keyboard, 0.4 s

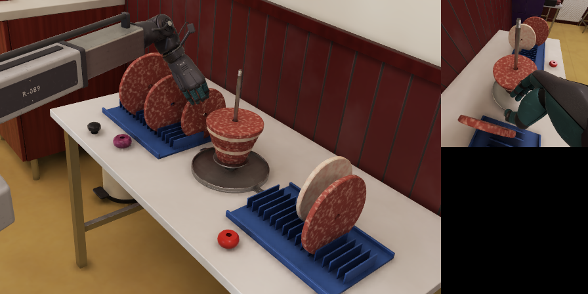R -8 668 1420, 28 83 48, 55 27 -79, 27, tips 15 26 122, 21 69 123, 4 68 122, -12 69 119, -28 71 108. Base. Camera 886, 4 52 86, 100 -7 0

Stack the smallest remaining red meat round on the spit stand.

> a15 f13 w48 k8 q2 l11
